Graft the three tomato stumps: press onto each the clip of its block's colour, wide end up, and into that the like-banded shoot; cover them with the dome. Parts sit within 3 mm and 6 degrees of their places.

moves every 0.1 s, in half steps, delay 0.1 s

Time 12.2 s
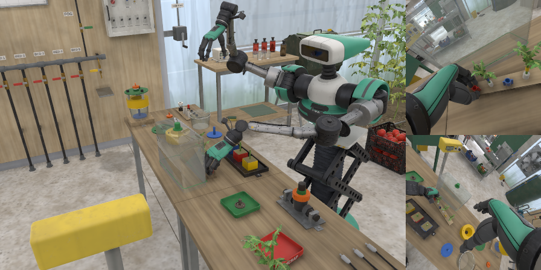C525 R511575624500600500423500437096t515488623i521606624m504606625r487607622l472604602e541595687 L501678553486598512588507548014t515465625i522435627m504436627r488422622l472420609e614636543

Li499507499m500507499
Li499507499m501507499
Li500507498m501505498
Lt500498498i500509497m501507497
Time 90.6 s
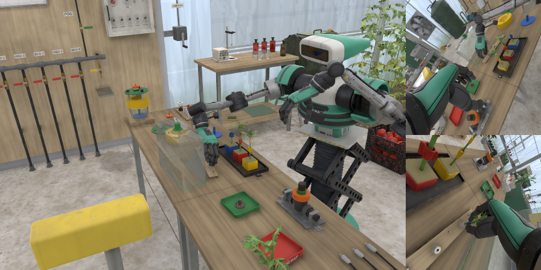C525 R498671561481597485562500422024t520536625i521557625m504593625r488594622l473595607e536640651 L578617528494600496598505481058t515490624i521417626m504417626r488416622l472415609e671618507

Rt500502499i499495499
Rt500502499i500496499
Rt500501499i500496499
Rt501502499i500494498
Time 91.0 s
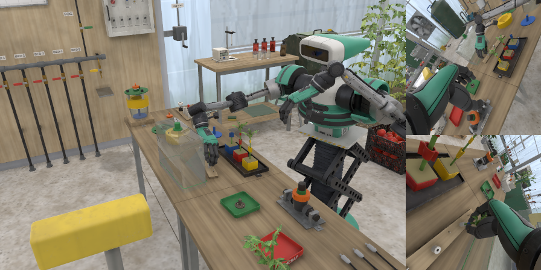C525 R498671561481597485562500422024t520535624i521555624m504593625r488594622l473595607e536640651 L578617528494600496598505481058t515490624i521417626m504417626r488416622l472415609e671618507

R500490500t501504499
R500480500t502506498i500493497
R504464503t502508498
R507450505
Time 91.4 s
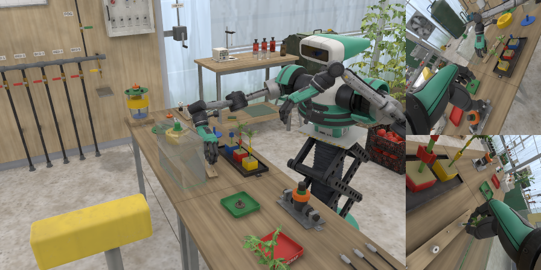C525 R498667561481597485562500422023t521535624i522553624m504593625r488594622l473595607e536638651 L578617528494600496598505481058t515490624i521417626m504417626r488416622l472415609e671618507

R515438515
R526434527500502500500t499503499i499495498
R535438545500510500500t499506498
R543446559500518500500t498508498
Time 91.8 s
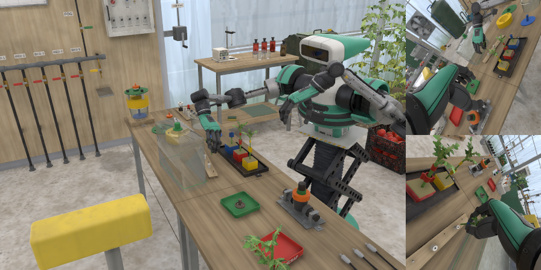C525 R503654566480597485560500420023t520535624i522553624m504593625r488594622l473595607e534636658 L578617528494600496598505481058t515490624i521417626m504417626r488416622l472415609e671618507

R548454569500528500500t500510497i499494498e496498595
R550458573499534498500t502511497e501492599
R549460576499536498500t502511497
R548460574501536497500
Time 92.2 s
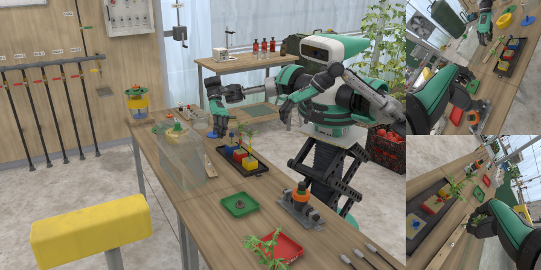C525 R513645582477597490540500408021t519537624i521554625m504593625r488594622l473595607e535635678 L578617528494600496598505481058t515490624i521417626m504417626r488416622l472415609e671619507

R546460570502536499500
R544466565502532499500
R535480554499524498500
R526496541499516498500
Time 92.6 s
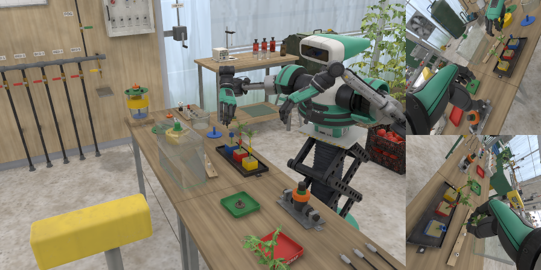C525 R522638595475597495518500402021t519537624i521555625m504593625r488594622l473595607e538631693 L579617528494600496598505481058t515490625i521417626m504417626r488416622l472415609e671618507

R517518527502508499500
R511532517
R505534509
R502524504
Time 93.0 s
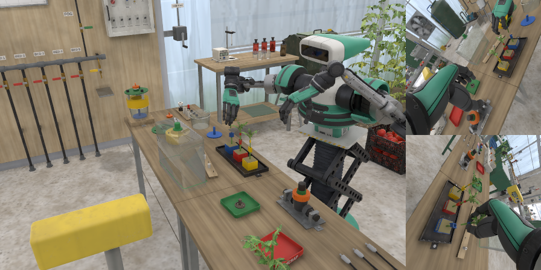C525 R525644600475597497515500401021t519537624i521555625m504593625r488594622l473595607e541631700 L578617528494600496598505481058t515490624i521417626m504417626r488416622l472415609e671619507

hold
hold
hold
R500500500
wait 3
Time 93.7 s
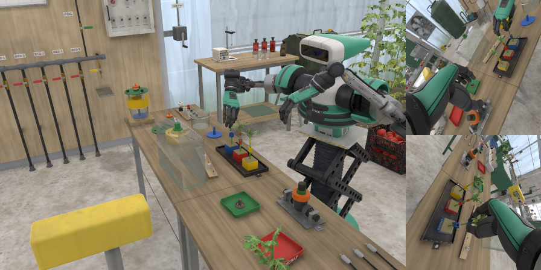C525 R525645600476597497515500401021t519537624i521555625m504593625r488594622l473595607e542631701 L578617528494600496598505481058t515490624i521417626m504417626r488416622l472415609e671618507

R501506502498500496500
R502512504499500494500
R500518504
R499520503501500497500
R501520502
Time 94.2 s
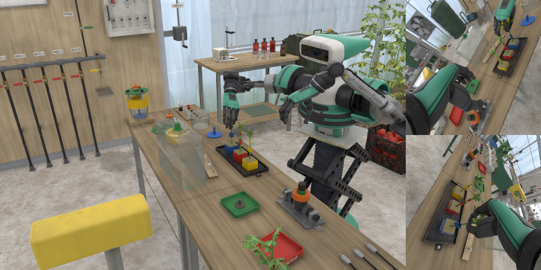C525 R525648600479598496515499401021t519537624i521555625m504593625r488594622l473595607e543631702 L578617528494600496598505481058t515490624i521417626m504417626r488416622l472415609e671618507

R501516502
R500508500
hold
hold
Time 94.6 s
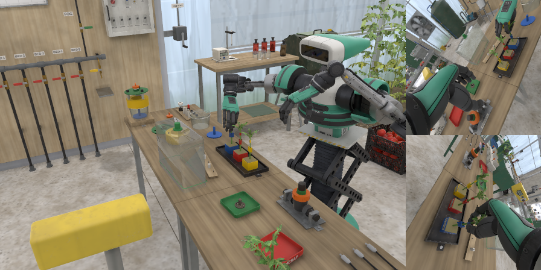C525 R525651601479598496515499401021t519537624i521555625m504593625r488594622l473595607e543632703 L578617528494600496598505481058t515490625i521417626m504417626r488416622l472415609e671618507

Rt506492500i499503500
Rt506490501
Rt507489501i499503500
Rt502490500i499503500
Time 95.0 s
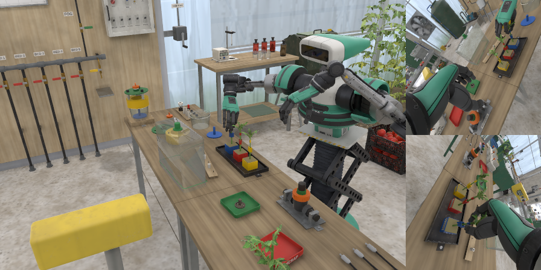C525 R525651600479598496515500401030t525530625i520557625m504593625r488594622l473595607e543632703 L578617528494600496598505481058t515490625i521417626m504417626r488416622l472415609e671618507

Rt497492500i500503500
Rt495493500i500503500
Rt495492500i500503500
Rt497493500i500503500
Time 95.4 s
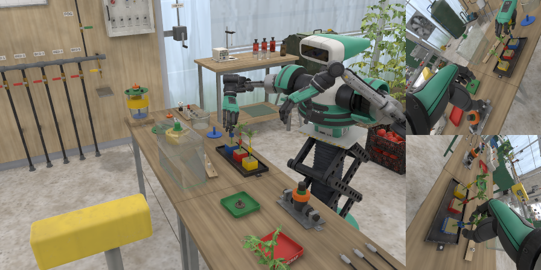C525 R525651600479598496515500401042t523520625i520561625m504593625r488594622l473595607e543632703 L578617528494600496598505481058t515490625i521417626m504417626r488416622l472415609e671618507

Ri500503500
Ri500504500
Ri500504500
Ri501505501
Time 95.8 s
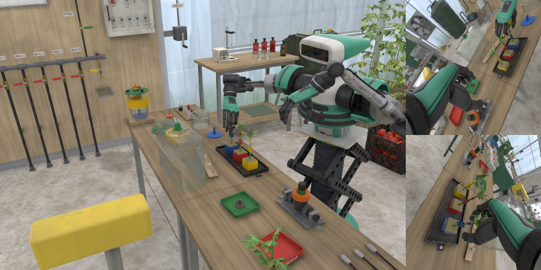C525 R525651600479598496515500401050t521514625i520565625m504593625r488594622l473595607e543632703 L578617528494600496598505481058t515490625i521417626m504417626r488416622l472415609e671618507

Rt495497499i501517501m500490500r500490500l500491502
hold
hold
R503490501t498499500l500498500
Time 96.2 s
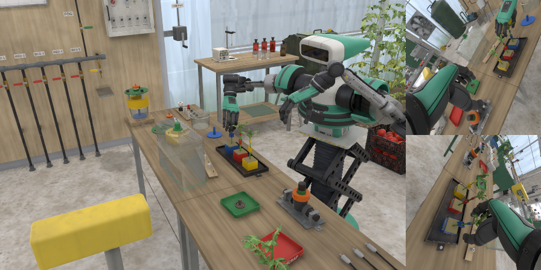C525 R525651600479598496515499401056t516511624i521581626m504584625r488585622l473586609e543632703 L578617528494600496598505481058t515490624i521417626m504417626r488416622l472415609e671618507

R505478502
R510456502
R513442502500504500500
R513440502499514494500
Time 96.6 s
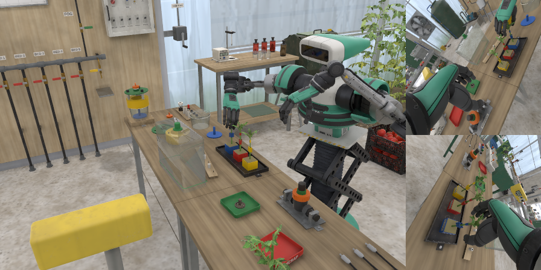C525 R526644601479598496515499401057t515511624i521582626m504583625r488584622l473585609e542631701 L578617528494600496598505481058t515490625i521417626m504417626r488416622l472415609e671618507

R510446502499524489500
R504460495500532487500e489486479
R497472490500534487500
R488484482500534487500
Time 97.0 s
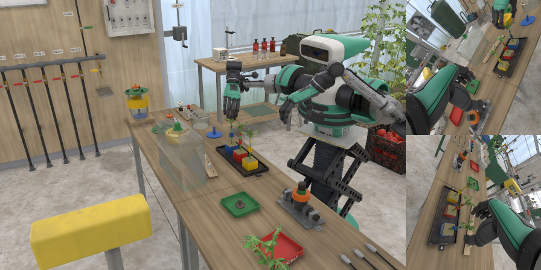C525 R528635600486599499496499400057t515511624i521582626m504583625r488584622l473585609e539628697 L578617528494600496598505481058t515490624i521417626m504417626r488416622l472415609e671618507

R482494475499534485500
R481498474498532488500
R483500473499528489500
R486502478501522493500
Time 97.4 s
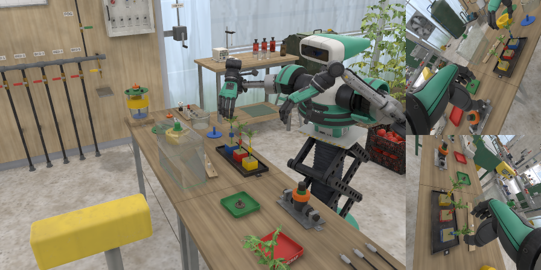C525 R525633596496600500472499404057t515511624i521582626m504583625r488584622l473585609e537629690 L578617528494600496598505481058t515490625i521417626m504417626r488416622l472415609e671618507

R489506483500514496500
R494518492499508498500
R495526496
R499526498
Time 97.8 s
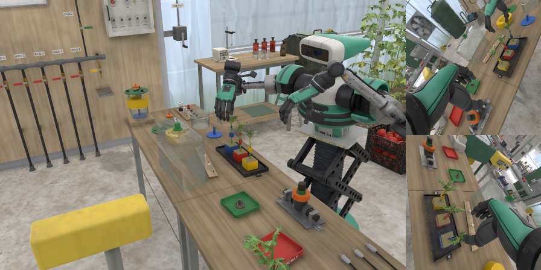C525 R523636592500600501463501407057t515511624i521582626m504583625r488584622l473585609e536630688 L578617528494600496598505481058t515490625i521417626m504417626r488416622l472415609e671618507

R500520500
R501518502
R500522500
R498526501
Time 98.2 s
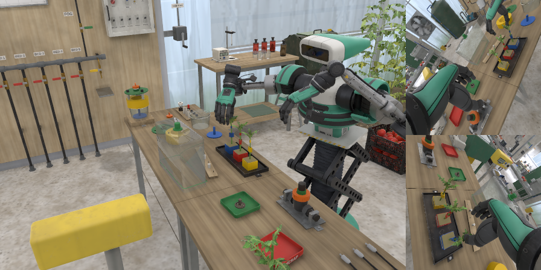C525 R523639592499600500463500407055t515513624i521582626m504583625r488584622l473585609e537631689 L579617528494600496598505481058t515490624i521417626m504417626r488416622l472415609e671618507

R498530501t500497501
Rt500496501
Rt500494501
hold
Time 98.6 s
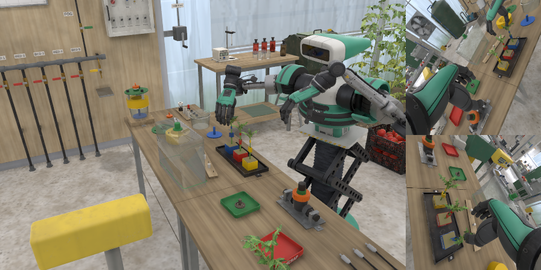C525 R524639592500600501463501407053t515515624i521582626m504583625r488584622l473585609e537631689 L579617528494600496598505481058t515490624i521417626m504417626r488416622l472415609e671618507

Rt500493502
Rt500492502
hold
Rt499491501
R494524501t499490501
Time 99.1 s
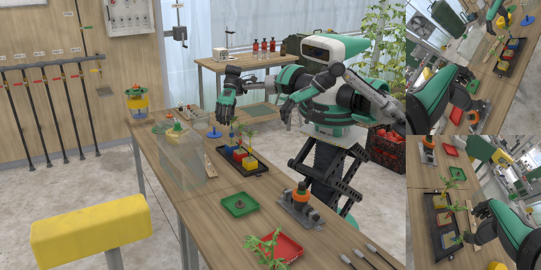C525 R524639592500600501463501407053t516514624i521582626m504583625r488584622l473585609e537631689 L579617528494600496598505481058t515490625i521417626m504417626r488416622l472415609e671618507

R494514501t498489501
R496498502t498489500
R498478501t497490500
R499466503
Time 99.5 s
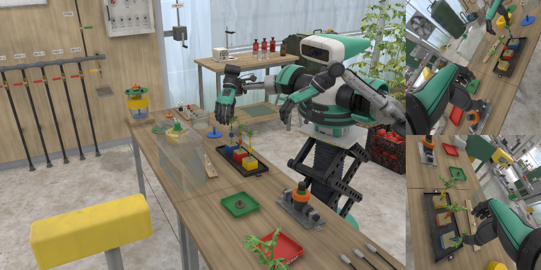C525 R523638592500600501463501407062t515505625i521582626m504583625r488584622l473585609e536631688 L578617528494600496598505481058t515490625i521417626m504417626r488416622l472415609e671619507

R501464502t499498500
R503476501t501506500
Rt501507500
Rt501506500
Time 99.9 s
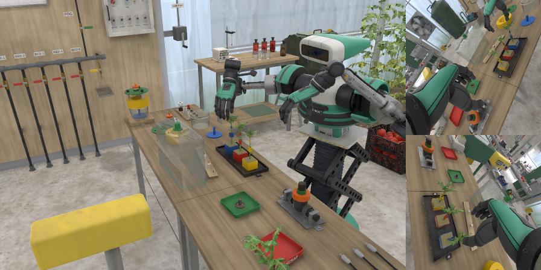C525 R523632592500600500463500407060t515508625i521582626m504583625r488584622l473585609e536629686 L579616528494600496598505481058t515490624i521417626m504417626r488416622l472415609e671618507

hold
hold
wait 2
R500492500 L501492502
R501480502e504488498 L501480502498500501500e493496504
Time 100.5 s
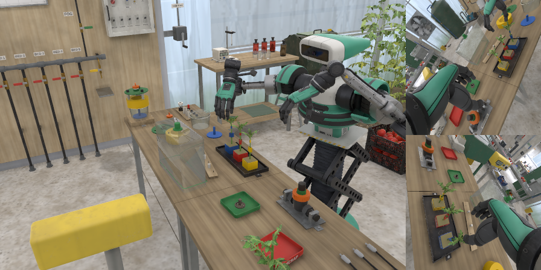C525 R523632592500600500463500407057t515510625i521582626m504583625r488584622l473585609e535629686 L579617528494600496598505481058t515490624i521417626m504417626r488416622l472415609e670618508

R501468502e507476496 L503468501e490486507
R504456503e510466497 L504456503e494472510
R504452503e510464493 L504452503e492466511
R500442500498500501500e508460489 L501442502e490460512
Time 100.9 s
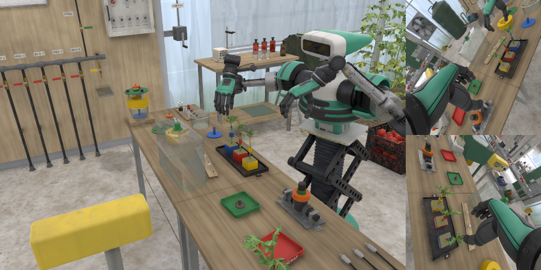C525 R523624593499600500463500407057t515510625i521582626m504583625r488584622l473585609e537622685 L579608528494600495598505481058t515490624i521417626m504417626r488416622l472415609e668613509

R499450498e507460492 L500450500e492462511
R500462500e507464496 L500462500500500500500e498468510
R500464500e507466496 L499464498e500468509
R500462500e507464496 L500460500e498466510
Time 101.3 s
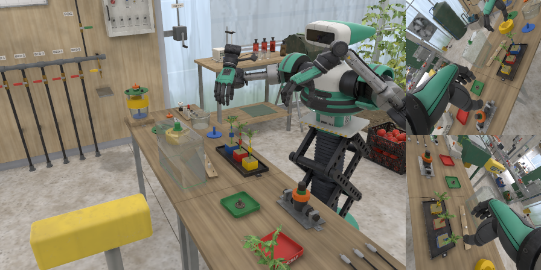C525 R523614593499600500463499407057t515510625i521582626m504583625r488584622l473585609e539614683 L579598528493600496598506481058t515490624i521417626m504417626r488416622l472415609e667605512

R500464500e508464498 L500464500e500466509
R500462500e507462496 L498462501e500464509
R500462500e507462496 L500462500e500464509
R500462500e507462496 L500462500e499464507
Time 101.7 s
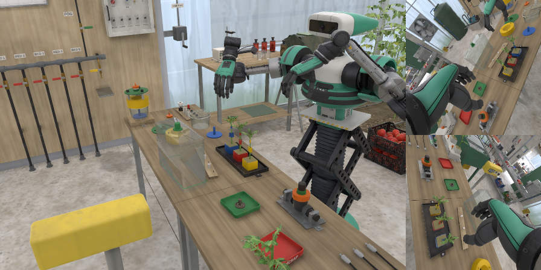C525 R523606593499600500463499407057t515510625i521582626m504583625r488584622l473585609e540607683 L579590528493600496598506481058t515490624i521417626m504417626r488416622l472415609e667597513

R500460500502500499500e507462496 L500462500e498464508
R500460500e506462494 L499460498e496464509
R500460500e507462496 L499460498e498462508
R500462500e506462499 L500462500e498462508
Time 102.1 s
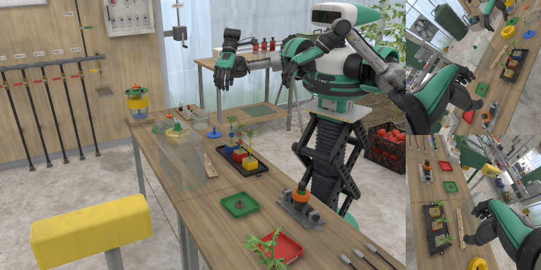C525 R523597592500600500463500407057t515510625i521582626m504583625r488584622l473585609e542598682 L579581528493600496598506481058t515490624i521417626m504417626r488416622l472415609e666590515

R499460498e505462497 L498458501e495462507
R499462498e506466494 L497460499e493466508
R500468500e508470498 L499470498502500499500e497470506
R500480500e507478501 L500480500e498480505
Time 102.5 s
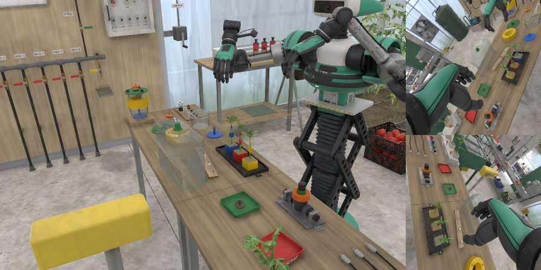C525 R523589592500600500463500407057t515510625i521582626m504583625r488584622l473585609e543591681 L578573528493600496598506481058t515490624i521417626m504417626r488416622l472415609e665582517

R500492500e504492498 Le497494504
R500500500
L499500498
L499496498
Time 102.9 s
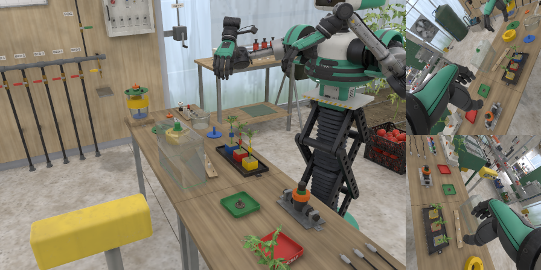C525 R523588592500600500463500407057t515510625i521582626m504583625r488584622l473585609e543590681 L579572528494600496598505481058t515490624i521417626m504417626r488416622l472415609e665582517

hold
hold
B502506500
B505518500
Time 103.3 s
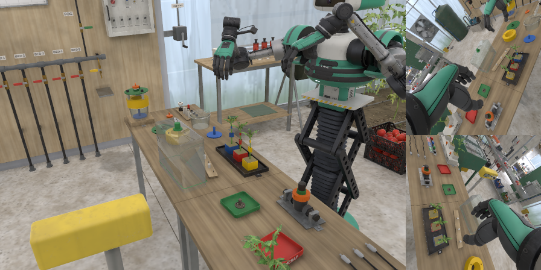C525 R523588592500600500463500407057t515510625i521582626m504583625r488584622l473585609e544590680 L578572528494600496598505481058t515490624i521417626m504417626r488416622l472415609e665582517

B509533500
B513544500
B516553500
B517558500
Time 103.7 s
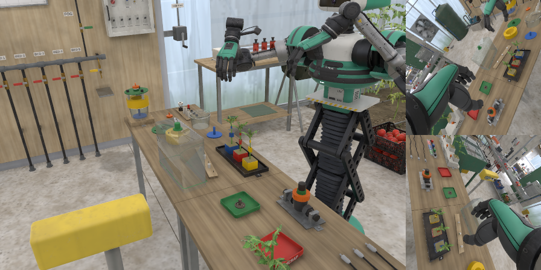C525 R528588579500600500463500407057t515510625i521582626m504583625r488584622l473585609e550590664 L584571515494600496598505481058t515490625i521417626m504417626r488416622l472415609e672582500

B517560500
B516557500
B515551500
B512542500
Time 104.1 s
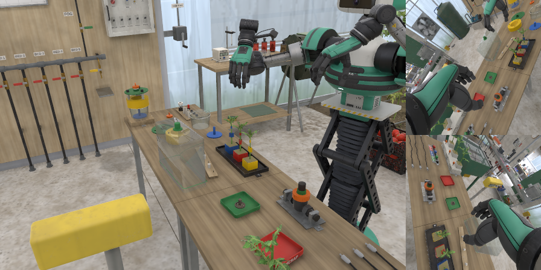C525 R539588554500600501463500407057t515510625i521582626m504583625r488584622l473585609e560590640 L595572489494600497598506481058t515490625i521417626m504417626r488416622l472415609e682582477

B509530500
B505516500
hold
hold
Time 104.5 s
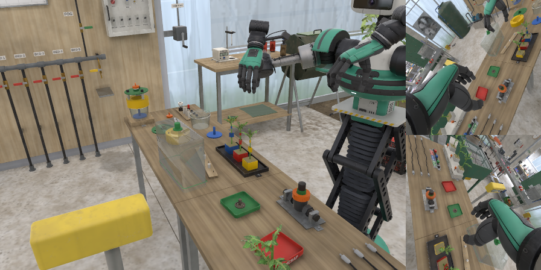C525 R544587542499600501463501407057t515510625i521582626m504583625r488584622l473585609e564590632 L600572477493600497598506481058t515490624i521417626m504417626r488416622l472415609e686582469

hold
hold
hold
hold
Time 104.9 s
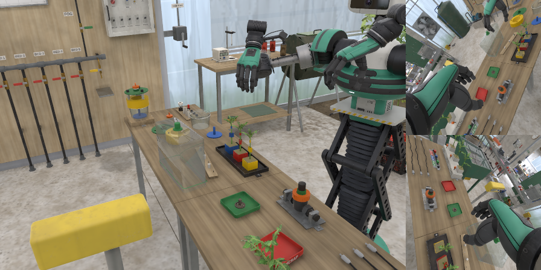C525 R543587545500600500463500407057t515510625i521582626m504583625r488584622l473585609e564590633 L598572480494600496598505481058t515490624i521417626m504417626r488416622l472415609e685582469

hold
hold
hold
hold
